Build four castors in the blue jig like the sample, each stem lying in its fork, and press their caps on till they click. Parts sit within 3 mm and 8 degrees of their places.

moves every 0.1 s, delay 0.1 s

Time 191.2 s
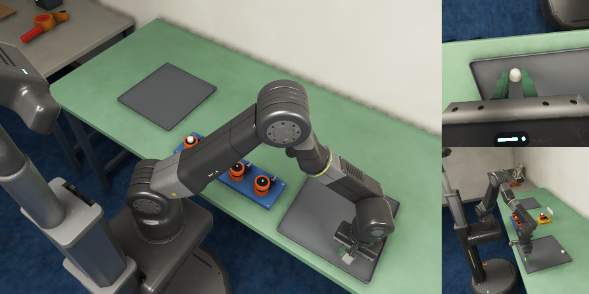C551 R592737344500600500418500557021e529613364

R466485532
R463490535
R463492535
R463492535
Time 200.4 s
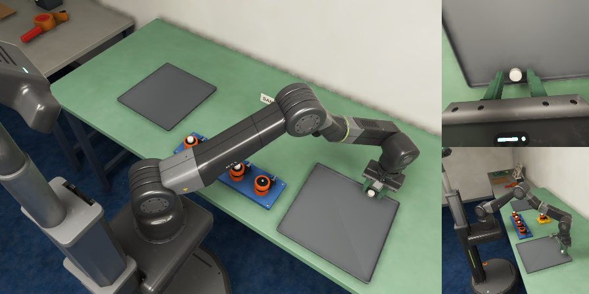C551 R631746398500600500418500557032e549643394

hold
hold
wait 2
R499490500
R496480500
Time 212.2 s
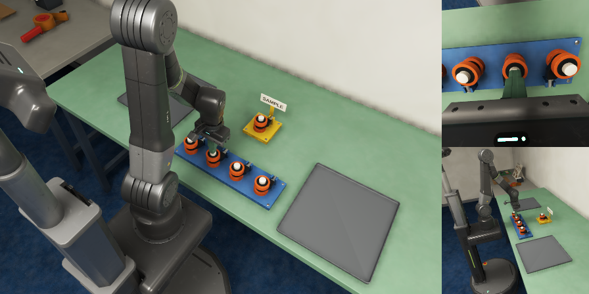C551 R496728428500600500418500557000e467588396

hold
R500506499
R499498501
R490491507
R479485514
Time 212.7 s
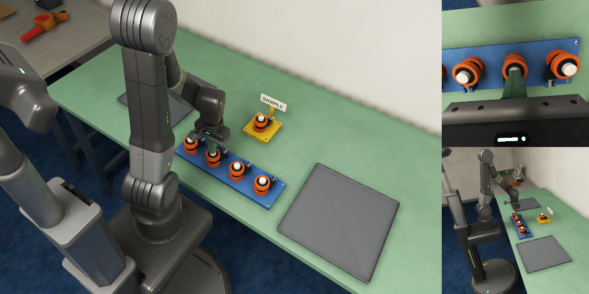C551 R496727429500600500418500557000e465588393

R471489520
R468497522
R469502522
R472504520
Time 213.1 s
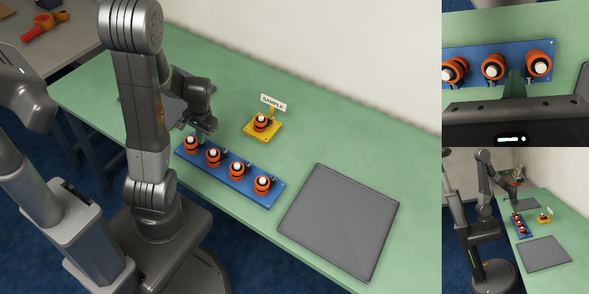C551 R483724438500600500418501557000e459588394

R482507513
R492509506
R497509502
R499508500
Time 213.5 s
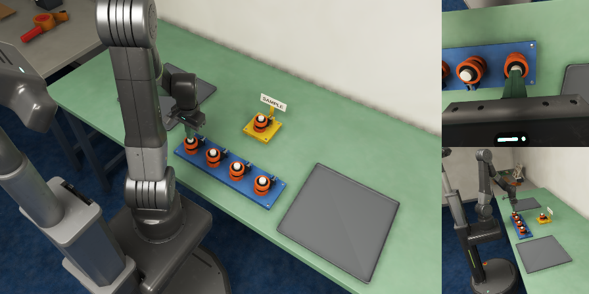C551 R476727443500600500418500557000e458589398

R500507499
R501509499
R501512499
R500513499
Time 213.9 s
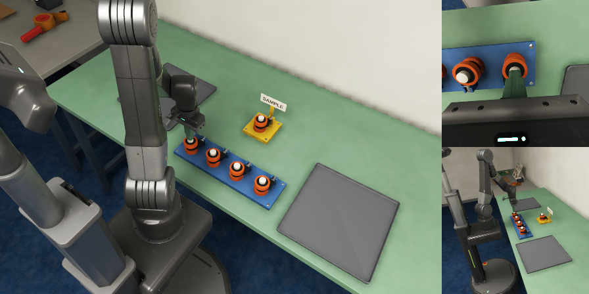C551 R476728443500600500418500557000e458589400

R500514499
hold
hold
R501504499
R501493499
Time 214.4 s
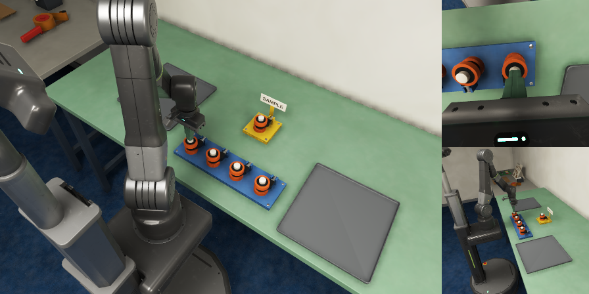C551 R476728443500600501418500557000e458589401

R500475499
R500457499500500500540
R500451499500500500540
R500454499500500500540
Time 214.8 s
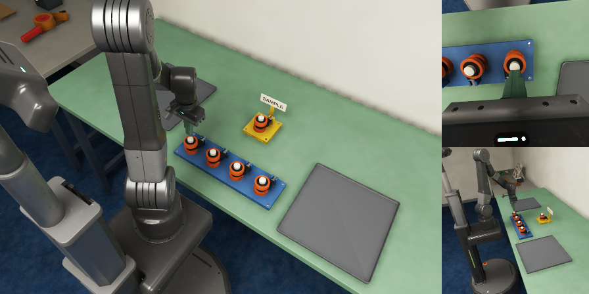C551 R476715443500600500418500557000e457586383

R500465500500500500540
R501478500500500500540
R501489500500500500538
hold
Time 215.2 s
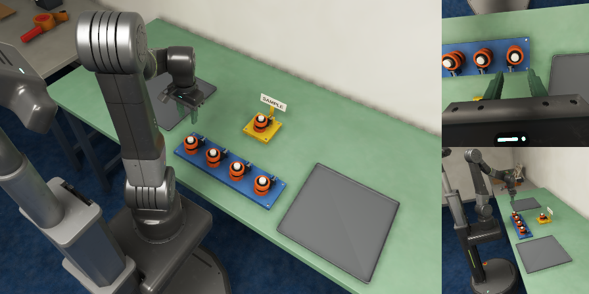C551 R476702443500600500418500557050e457585374

hold
hold
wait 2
R500501500
hold
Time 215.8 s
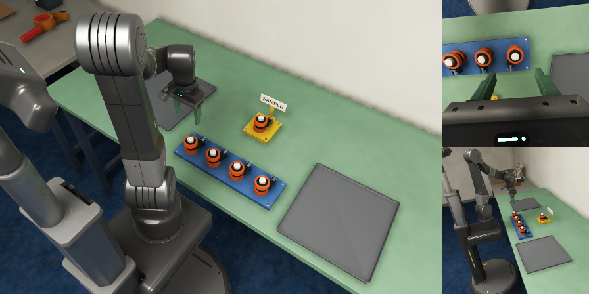C551 R476702443500600500418500557070e457585373

hold
hold
hold
hold
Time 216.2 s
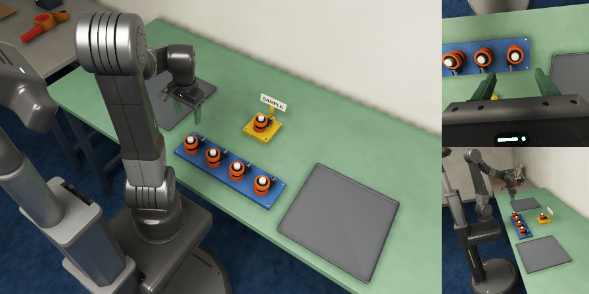C551 R476702443500600500418500557070e457585373

hold
hold
hold
hold
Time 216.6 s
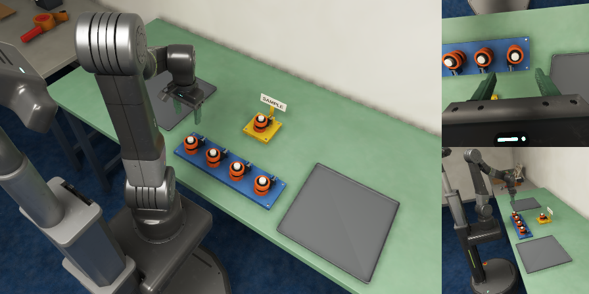C551 R476702443500600500418500557070e457585373

done
